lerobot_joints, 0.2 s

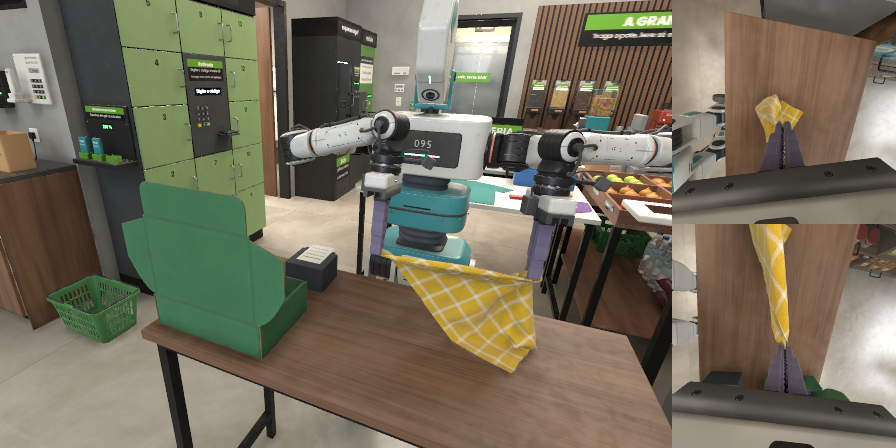R joints 91 11 -75 86 81 -103 161, 493 -7 222, 15 0 -99, 99 2 15, 2. L joints 112 69 -102 121 96 -90 -23, 405 307 197, 12 1 -99, 95 27 12, 3. Torso joints 402. Base. Camera 1186 205 558, -85 -38 -36, -42 91 2
{"right_j1.pos": 91.0, "right_j2.pos": 11.0, "right_j3.pos": -74.6, "right_j4.pos": 85.5, "right_j5.pos": 81.2, "right_j6.pos": -103.1, "right_j7.pos": 161.3, "right_grip.pos": 2, "left_j1.pos": 112.4, "left_j2.pos": 69.5, "left_j3.pos": -102.1, "left_j4.pos": 120.8, "left_j5.pos": 95.6, "left_j6.pos": -89.6, "left_j7.pos": -23.4, "left_grip.pos": 2, "t1.pos": 402.1, "forward.pos": 0.0, "left.pos": 0.0, "turn_left.pos": 0.0}

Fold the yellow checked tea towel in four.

{"right_j1.pos": 89.0, "right_j2.pos": 12.3, "right_j3.pos": -74.3, "right_j4.pos": 88.5, "right_j5.pos": 81.8, "right_j6.pos": -103.8, "right_j7.pos": 163.1, "right_grip.pos": 2, "left_j1.pos": 110.5, "left_j2.pos": 70.0, "left_j3.pos": -103.0, "left_j4.pos": 123.6, "left_j5.pos": 95.3, "left_j6.pos": -88.8, "left_j7.pos": -21.0, "left_grip.pos": 5, "t1.pos": 400.7, "forward.pos": -0.2, "left.pos": 0.0, "turn_left.pos": 0.0}
